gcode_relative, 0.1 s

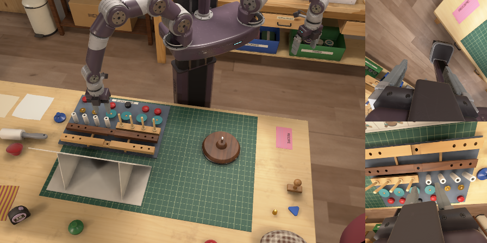R 115 -590 156, 1 2 -100, -49 -87 -2, 44. L 284 342 314, 0 0 -100, 0 -100 0, 94. Base. Camera 1168 -665 1311, -57 25 -78, 42 91 -1

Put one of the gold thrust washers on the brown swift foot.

T1 G91 G1 X-23.7 Y-6.5 Z-8.4 A0.1 B0.1 C-1.1 S44.3
T2 G91 G1 X-0.4 Y-0.1 Z0.1
